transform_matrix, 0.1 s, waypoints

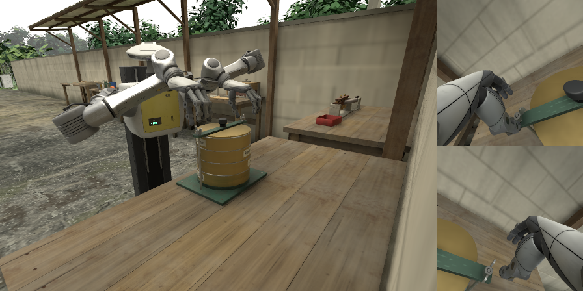R 696 -148 273, 30 0 -95, 95 0 30, 61, tips 12 12 134, 25 90 136, 6 89 135, -11 90 131. L 633 118 249, 28 11 -95, -88 -36 -30, 61, tips 12 -12 134, 25 -90 135, 6 -90 135, -11 -90 132. Base. Camera 1275 -540 424, -74 59 -32, 63 78 -2
right matrix: -0.001 0.954 0.299 0.696 1.000 0.001 0.000 -0.148 0.000 0.299 -0.954 0.273; gripper: 0.061; thumb: 0.012 0.012 0.134; index: 0.025 0.090 0.136; middle: 0.006 0.089 0.135; ring: -0.011 0.090 0.131
left matrix: 0.375 -0.884 0.278 0.633 -0.927 -0.361 0.105 0.118 0.007 -0.297 -0.955 0.249; gripper: 0.061; thumb: 0.012 -0.012 0.134; index: 0.025 -0.090 0.135; middle: 0.006 -0.090 0.135; ring: -0.011 -0.090 0.132
base: 0.000 0.000 0.000

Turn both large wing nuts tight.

right matrix: -0.007 0.956 0.294 0.696 1.000 0.006 0.004 -0.148 0.002 0.294 -0.956 0.255; gripper: 0.062; middle: 0.006 0.090 0.135; ring: -0.011 0.091 0.131
left matrix: 0.376 -0.884 0.278 0.633 -0.927 -0.360 0.106 0.119 0.007 -0.297 -0.955 0.249; gripper: 0.062; thumb: 0.013 -0.012 0.134
base: 0.000 0.000 -0.001
